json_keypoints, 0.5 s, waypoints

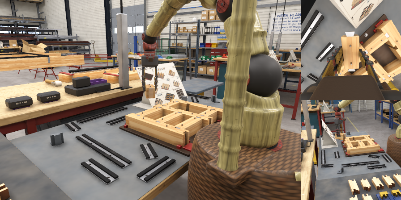R 699 -97 173, -3 2 -100, -49 -87 0, 49. Base. Camera -278 592 436, 78 -56 -27, -58 -82 0
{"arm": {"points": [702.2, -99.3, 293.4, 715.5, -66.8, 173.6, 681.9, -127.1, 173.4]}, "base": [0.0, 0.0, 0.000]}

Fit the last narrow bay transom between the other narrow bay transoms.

{"arm": {"points": [611.5, -181.3, 292.7, 633.3, -161.0, 173.0, 582.3, -186.8, 173.0]}, "base": [0.1, 0.1, 0.000]}
